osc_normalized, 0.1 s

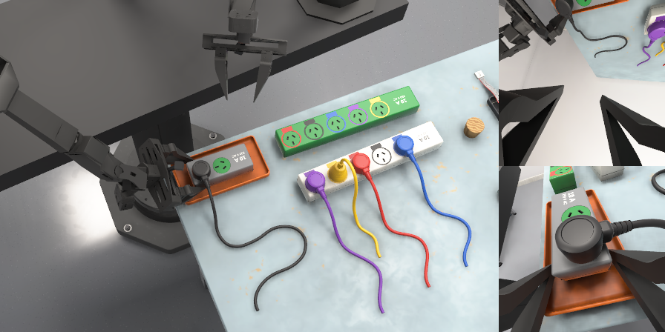R 348 -37 819, 9 74 -67, 99 -11 2, 66. L 340 74 1051, 73 -46 -50, 55 84 3, 47. Camera 895 -220 2094, -37 21 -91, 46 89 2

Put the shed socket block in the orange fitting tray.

[-0.011, -0.014, -0.007, -0.009, 0.014, -0.003, -1.00, 0.000, 0.000, 0.000, 0.000, 0.000, 0.000, -0.43]
